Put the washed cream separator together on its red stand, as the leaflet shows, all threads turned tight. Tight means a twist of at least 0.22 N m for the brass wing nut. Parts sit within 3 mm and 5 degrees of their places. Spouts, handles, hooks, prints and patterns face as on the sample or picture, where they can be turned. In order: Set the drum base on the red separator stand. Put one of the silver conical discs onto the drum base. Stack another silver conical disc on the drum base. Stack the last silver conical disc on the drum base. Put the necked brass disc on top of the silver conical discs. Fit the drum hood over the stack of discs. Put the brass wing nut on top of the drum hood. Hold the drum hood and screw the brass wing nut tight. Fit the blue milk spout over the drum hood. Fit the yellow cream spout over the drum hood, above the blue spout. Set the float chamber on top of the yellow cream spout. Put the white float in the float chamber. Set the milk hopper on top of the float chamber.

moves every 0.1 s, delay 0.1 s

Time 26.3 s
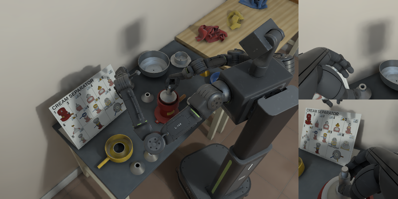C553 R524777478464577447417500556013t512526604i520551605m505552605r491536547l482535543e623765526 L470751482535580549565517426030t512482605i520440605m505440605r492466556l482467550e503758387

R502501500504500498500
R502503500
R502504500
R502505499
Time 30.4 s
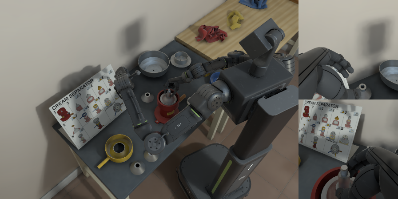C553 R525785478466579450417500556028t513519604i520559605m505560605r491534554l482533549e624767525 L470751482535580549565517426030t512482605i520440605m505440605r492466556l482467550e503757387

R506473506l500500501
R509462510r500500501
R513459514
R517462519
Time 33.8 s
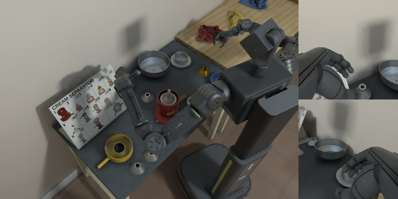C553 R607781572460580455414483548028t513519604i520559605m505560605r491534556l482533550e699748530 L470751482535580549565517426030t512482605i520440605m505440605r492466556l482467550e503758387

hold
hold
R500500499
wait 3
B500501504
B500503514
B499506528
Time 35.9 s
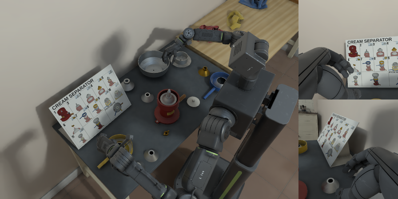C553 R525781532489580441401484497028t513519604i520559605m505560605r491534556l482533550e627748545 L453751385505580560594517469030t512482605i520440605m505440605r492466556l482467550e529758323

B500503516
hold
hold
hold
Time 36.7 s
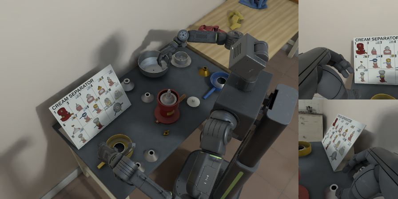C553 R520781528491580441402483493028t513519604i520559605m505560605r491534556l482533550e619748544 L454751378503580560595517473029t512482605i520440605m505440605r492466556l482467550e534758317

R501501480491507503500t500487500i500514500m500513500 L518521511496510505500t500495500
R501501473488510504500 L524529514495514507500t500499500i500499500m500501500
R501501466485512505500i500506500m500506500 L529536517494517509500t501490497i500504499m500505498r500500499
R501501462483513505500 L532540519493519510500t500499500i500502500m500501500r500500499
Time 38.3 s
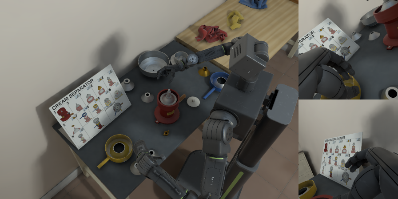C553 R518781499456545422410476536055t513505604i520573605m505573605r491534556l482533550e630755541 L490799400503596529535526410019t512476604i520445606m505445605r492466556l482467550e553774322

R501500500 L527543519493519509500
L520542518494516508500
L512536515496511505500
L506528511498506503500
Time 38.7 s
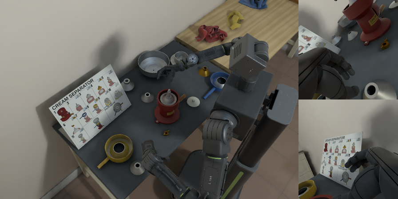C553 R518781499456545422410476536055t513505604i520573605m505573605r491534556l482533550e630756540 L498813406499598522514522403019t512476604i520445606m505445605r492466556l482467550e554775323

L502516506
L501508503
hold
hold
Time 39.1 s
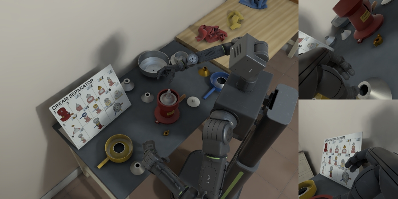C553 R518781499457545422410476536055t513505604i520573605m505573605r491534556l482533550e630756540 L499819409498598521510521403019t512476604i520445606m505445605r492466556l482467550e553778326

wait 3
L501499499
hold
hold
L501506502
L501513505500501500500
L500520508
L500522509
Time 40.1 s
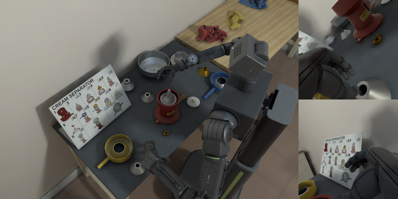C553 R518781499457545422410476536055t513505604i520573605m505573605r491534556l482533550e630756540 L499820409498598521510521403019t512476604i520445606m505445605r492466556l482467550e553778326

L500519508
L501515506
hold
L501504501
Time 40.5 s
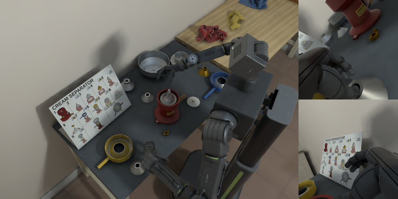C553 R518781499457545422410476536055t513505604i520573605m505573605r491534556l482533550e630756540 L499827412498598521509521403019t512476604i520445606m505445605r492466556l482467550e552781329

hold
hold
hold
Lt500496500i500506500m500505500
hold
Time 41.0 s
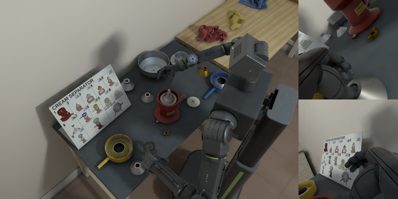C553 R518781499457545422410476536055t513505604i520573605m505573605r491534556l482533550e630756540 L499828412498598521509521403019t512476604i520445606m505445605r492466556l482467550e552782330

Lt500496500i500506499
Lt500496500i500506499m500505500
Lt500496500i500505500m500505500
Lt500496500m500505500
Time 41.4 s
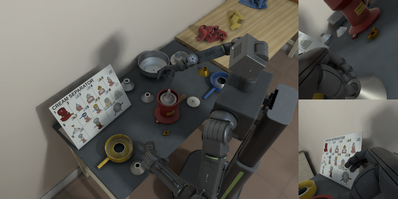C553 R518781499457545422410476536055t513505604i520573605m505573605r491534556l482533550e630756540 L499828412498598521509521403007t513472604i520452605m505451605r492466556l482467550e552782330

Lt500501500i500499500
Lt501496499i500502499m500502499
Lt501491497i499504498m500503498r500500498l500500498
Lt501486495i499506498m500504497
R501500495 L500496499i499505498r500500497l501500498
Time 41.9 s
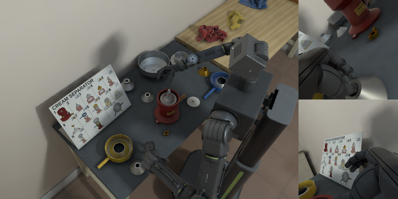C553 R518781499457545422410476536055t513505604i520573605m505573605r491534556l482533550e630756540 L499828412498598521509521403005t513471605i520454605m505453605r492466555l482467550e552782330

R500501488 L500488499t501488496i499506498m499506497l501500498
R500502482 L501476501r500500498
R499503479 L501462504501502500500t501490497r500500498l500500498e492493495
R499503479 L502452511501504500500r500500498l500500498e485494498
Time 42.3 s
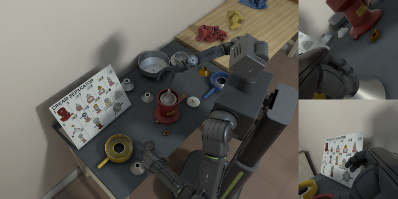C553 R518782497457545422410476536055t513505604i520573605m505573605r491534556l482533550e628754541 L499825412498598521509521403003t512469604i520454605m505453605r492466553l483467547e552781329

R500502480 L503447520502506500500
R500502485 L504445530503508499500m500505498r500500498l500500498
R501501491 L505444537503510499500
L506443542504511499500
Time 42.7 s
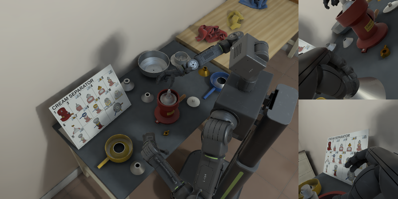C553 R517783490456545422410476536055t513505604i520573605m505573605r491534556l482533550e623749544 L499809418499597522504522403002t512469604i520455605m505454605r492466550l482467545e546779329

L508442544504511500500r500499498l500499499e448497529
L510443546504511500500e445492530
L512445548504511499500e442485533
L515448550504511499500e442482537
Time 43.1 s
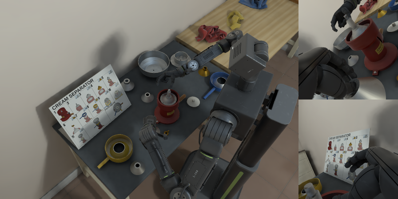C553 R517783489456545422410476536055t513505604i520573605m505573605r491534556l482533550e622748544 L501791432503597526493526404002t512469604i520455605m505454605r492466548l482466544e530779337

L518451551504511499500e444478541
L522455553504511499500t502489496r499499499l500499499e451481548
R501499499 L527459555505511499500e457483553
L531464557505511499500e465487559
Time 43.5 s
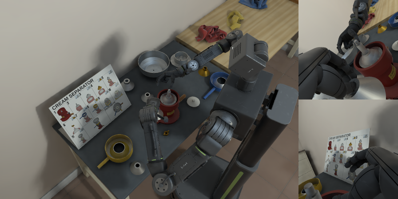C553 R517783489456545422410476536055t513505604i520573605m505573605r491534556l482533550e622748544 L507775449507596528481529406002t512469604i520455605m505454605r492465548l482466543e512773350

L535470558505511499500e474492564
L536475555504511499500e480492563
L534480550504510499500e484489555
L529488541503508500500e490491544
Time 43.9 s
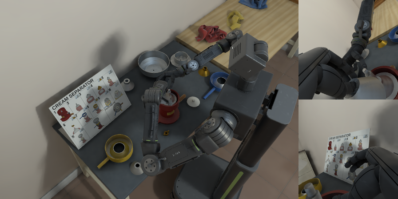C553 R517783489456545422410476536055t513505604i520573605m505573605r491534556l482533550e622748544 L517765467511594531470533410002t513469604i520455605m505454605r491465547l482465543e502769370

L522497531503506500500
L515509520503504500500
L510521512503504499500
L506528505
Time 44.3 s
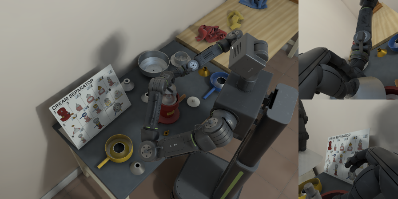C553 R518783489456545422410476536055t513505604i520573605m505573605r491534556l482533550e622748544 L525763479514593533463536414002t513469604i520455605m505454605r491465547l482465543e500768382

L503529502
L501523500
hold
hold
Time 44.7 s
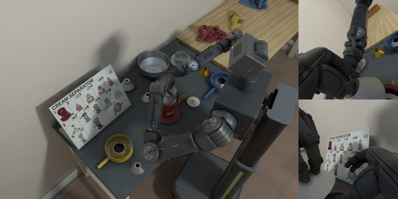C553 R518783489457545422410476536055t513505604i520573605m505573605r491534556l482533550e622748544 L526771481516593534462537416002t513469604i520455605m505454605r491465547l482465543e503772380

hold
hold
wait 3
R500499498
hold
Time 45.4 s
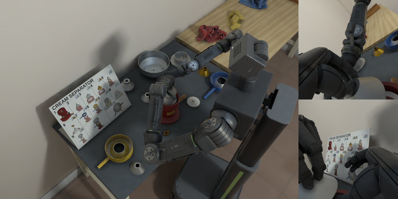C553 R518783489457545422410476536055t513505604i520573605m505573605r491534556l482533550e622748544 L526773481516593534462537415002t513469604i520455605m505454605r491465547l482465543e503772380

hold
hold
Lt501492497i499505498m500503498r500499500
Lt500497499i500502499m500501499r500499500
Lt500501500i500499500m500499500r500501500
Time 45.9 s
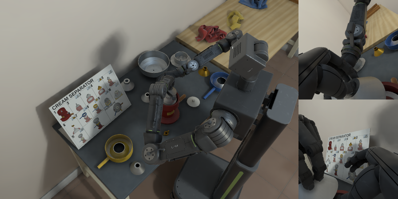C553 R517783489456545422410476536055t513505604i520573605m505573605r491534556l482533550e622748544 L526773481516593534462537415002t513469604i520455605m505454605r491465547l482465543e503772380

Lt500501500i500498500m500499500r500501500
Lt500502500i500498500m500498500
Lt500502500i500497500m500497500
Lt500505500i500493500m500493500r500500501l500500501
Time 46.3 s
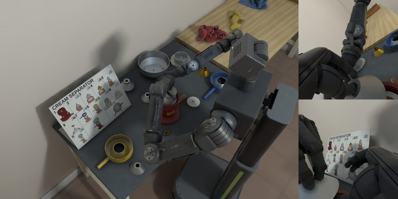C553 R517783489457545422410476536055t513505604i520573605m505573605r491534556l482533550e622748544 L526773481516593534462537415007t512472604i521453605m505452605r491465547l482465543e503772380

Lt500506500i500493500r500502502l501502502
Lr500501505l500501503
Lt500505500l501502504
Lt500505501i499499500r500500503l500501505
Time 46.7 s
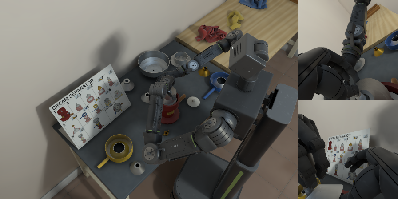C553 R517783489456545422410476536055t513505604i520573605m505573605r491534556l482533550e622748544 L526773481516593534462537415016t513475604i521446605m505446605r491467549l482467544e503772380

Lt500505501r500500502
L500499498t500506501r500500502l500500502
R501504499 L500496496t500506501
R501509500501500500500 L498492494r500500502l501500501
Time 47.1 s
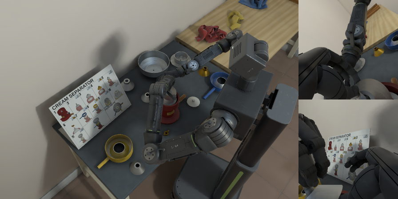C553 R517783489456545422410476536055t513505604i520573605m505573605r491534556l482533550e622748544 L526773481516593534462537415018t512476604i520445605m505445605r491466553l482468549e503772380

R501513501 L498488492t500505501
R501514503 L497485491t500502501
R501512505 L498485491t500497500
R501510510 L498486492t500496500
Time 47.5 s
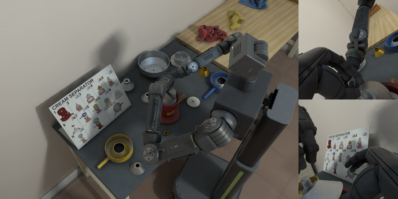C553 R518786490457546422410476536055t513505604i520573605m505573605r491534556l482533550e623752543 L525770479516593534462537415023t512481605i520445605m505445605r492466555l482468550e502771379

R502505513 L498490494
R502501514 L499494496
R502499510
hold
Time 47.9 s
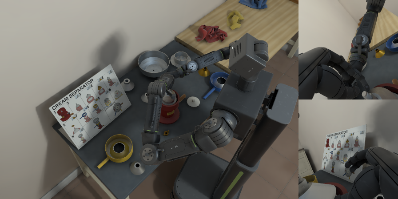C553 R518789494457546423410476536055t513505604i520573605m505573605r491534556l482533550e629762537 L524766477516593534462537415019t513477605i520445605m505445605r492466555l482468550e501769378

hold
hold
hold
hold
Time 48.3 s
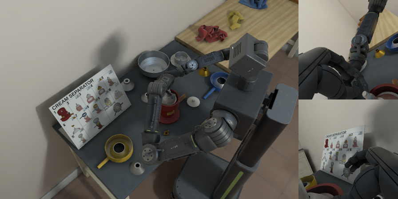C553 R518789495457546423410476536055t513505604i520573605m505573605r491534556l482533550e629762537 L524766477516593534462537415019t513477605i520445605m505445605r492466555l482468550e501769378

R501495503 L499496497500499500500
R501491507 L497495494499498500500
R501486511 L492501487499496500500
R501483511 L486510479499494500500
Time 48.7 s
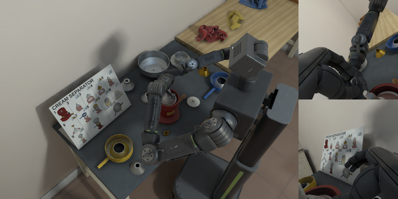C553 R518787496457546423410476536055t513505604i520573605m505573605r491534556l482533550e630762537 L524765476515593533463537415019t513477605i520445605m505445605r492466555l482468550e500769378

R501482509 L478522468498491500500
R501484504 L471530460498488500500
R500489501 L468535453497485500500
L466537450497484501500
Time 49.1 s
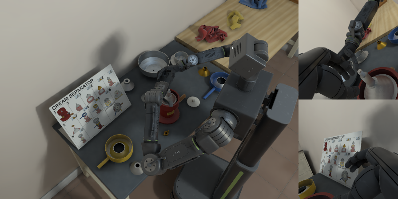C553 R518782500457546423410476536055t513505604i520573605m505573605r491534556l482533550e631759539 L516772466512594533472535411019t513477605i520445605m505445605r492466555l482468550e502769366

L467537448496484501500
L468536446496484501500
L470535444496484500500
L471533443496484500500
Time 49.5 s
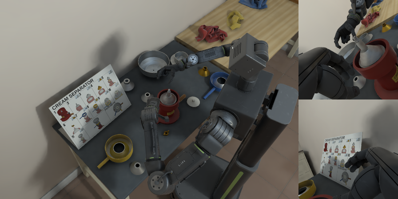C553 R518781500457546423410476536055t513505604i520573605m505573605r491534556l482533550e630758539 L505784450506595532489532406019t513477605i520445605m505445605r492466555l482468550e509766345

L473532441496483500500
L474530440496483500500
L476528438496483501500
L477526437496484501500
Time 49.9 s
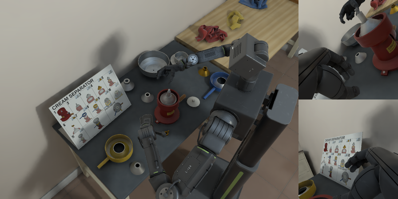C553 R518781499457546423410476536055t513505604i520573605m505573605r491534556l482533550e630758539 L496795431501596529507528404019t513477605i520445605m505445605r492466555l482468550e517755327

L479525436496484501500
L480523437496484500500
L483520442496486500500
Re499500501 L484517448497487500500e502458497
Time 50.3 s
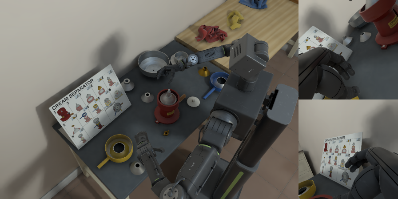C553 R518781499457546423410476536055t513505604i520573605m505573605r491534556l482533550e630758539 L489803410496597525523525406019t513477605i520445605m505445605r492466555l482468550e520733318

L485515453497488501500e508477494
Re499500500 L486515457497489501500e514494491
L488515462498491500500
Re501505497 L491519471499493499500e511511493
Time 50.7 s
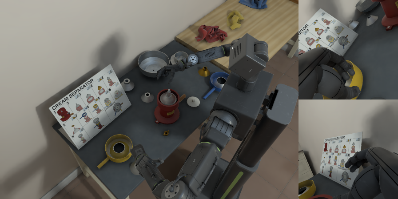C553 R518781499457546423410476536055t513505604i520573605m505573605r491534556l482533550e630758539 L484808396492598520536522409019t513477605i520445605m505445605r492466555l482468550e521722316

L492522480500494499500
Re501503496 L494521490500496500500e498513502
R501501500499500500500 L497519496
R501499500 L498513500
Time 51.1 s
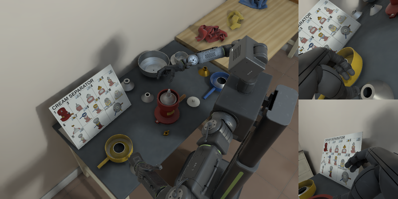C553 R518781499457546423410476536055t513505604i520573605m505573605r491534556l482533550e630759539 L480815390491598519542521412019t513477605i520445605m505445605r492466555l482468550e524728315

L500512502
L500509502
L501506501
hold
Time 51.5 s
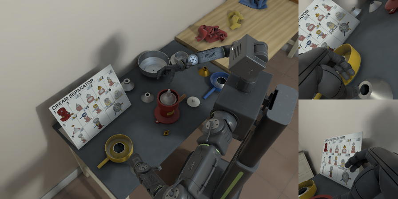C553 R518781499457545422410476536055t513505604i520573605m505573605r491534556l482533550e631759539 L480818391491598518542520412019t513477605i520445605m505445605r492466555l482468550e522730316

hold
hold
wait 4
R501500501
hold
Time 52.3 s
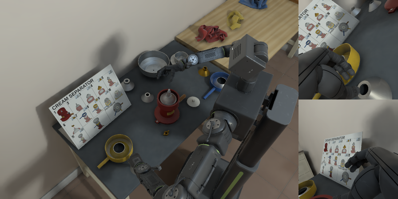C553 R518781499457545422410476536055t513505604i520573605m505573605r491534556l482533550e631759539 L480819391491598518542520412019t513477605i520445605m505445605r492466555l482468550e522730316

hold
hold
L501503502500500500500
L500504502
hold
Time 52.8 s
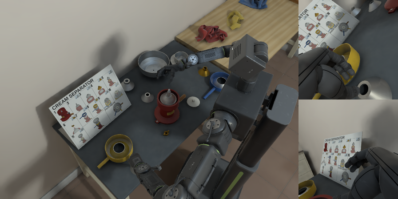C553 R518781500457545422410476536055t513505604i520573605m505573605r491534556l482533550e631760539 L480819391491598518542520411019t513477605i520445605m505445605r492466555l482468550e522730316

hold
L501500500
R502499500
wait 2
L501502501500506500500
